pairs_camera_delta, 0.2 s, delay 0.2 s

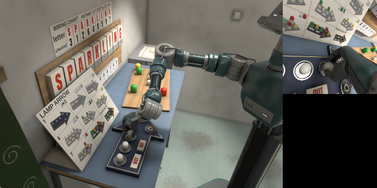R -52 184 986, -4 84 54, -68 -42 60, 19, tips 15 29 124, 25 63 125, 6 63 125, -10 42 56, -22 41 51. Base. Camera 758, 3 -83 -55

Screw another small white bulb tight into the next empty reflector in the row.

position x=+0 y=+1 z=-1 rotation rx=-0.6 ry=+19.2 rz=+12.0 grip=+1 thumb thumb_x=+1 thumb_y=-1 thumb_z=+0 index index_x=+0 index_y=+1 index_z=+0 middle middle_x=+0 middle_y=+1 middle_z=+0 ring ring_x=+0 ring_y=+0 ring_z=+0 little little_x=+1 little_y=-1 little_z=+1 | base forward=+0 left=+0 turn_left=+0.0
